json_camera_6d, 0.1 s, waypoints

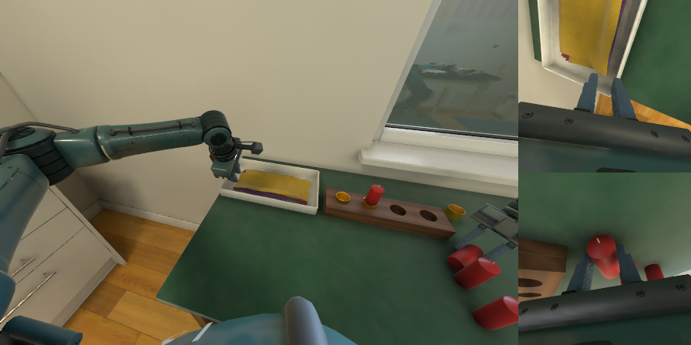R 541 206 475, -47 79 39, 40 58 -71, 34. L -74 7 587, 11 50 86, -25 85 -46, 21. Base. Camera 481, 0 -78 -62
{"right": {"position": [0.541, 0.206, 0.475], "rotation": [0.789, 0.178, 0.588, 0.398, 0.582, -0.709], "gripper": 0.034}, "left": {"position": [-0.074, 0.007, 0.587], "rotation": [0.963, 0.162, -0.213, -0.246, 0.853, -0.461], "gripper": 0.021}, "base": [0.000, 0.000, 0.000]}

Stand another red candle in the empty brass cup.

{"right": {"position": [0.545, 0.173, 0.450], "rotation": [0.786, 0.168, 0.594, 0.407, 0.583, -0.703], "gripper": 0.028}, "left": {"position": [-0.074, 0.008, 0.587], "rotation": [0.963, 0.162, -0.213, -0.246, 0.853, -0.461], "gripper": 0.021}, "base": [0.000, -0.001, 0.000]}
